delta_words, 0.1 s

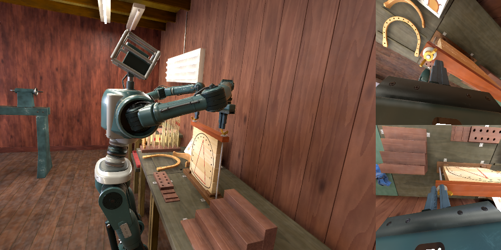R 194 195 1039, 0 100 0, -60 0 80, 8. L 80 214 1415, -1 100 0, 66 1 -75, 0. Base. Camera 653, 2 19 98, 100 -8 0

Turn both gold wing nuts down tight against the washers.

R down 5 ccw 6 close 8 L left 25 down 2 away 1 ccw 9 open 1
